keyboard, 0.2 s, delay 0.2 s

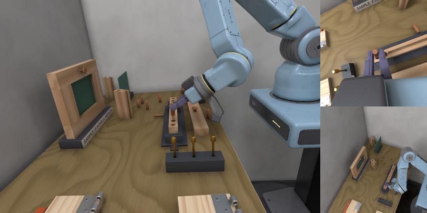R 25 211 519, -80 57 20, 26 2 97, 11. Base. Camera 328, -3 37 93, 100 9 0

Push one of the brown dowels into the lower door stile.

> f2 s1 x11
